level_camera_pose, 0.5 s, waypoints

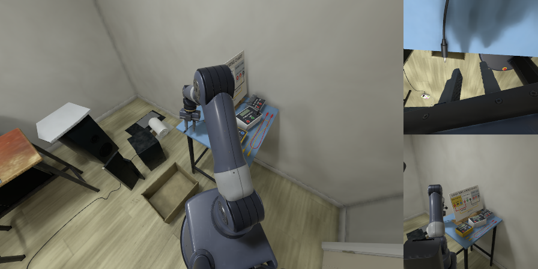R -70 623 524, -6 96 -28, 98 0 -20, 33. Base. Camera 687, 0 79 61, 100 0 0
R483656381494596472598500480033 B500500500

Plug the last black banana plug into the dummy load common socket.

R474663389485590460594501467033 B501501500
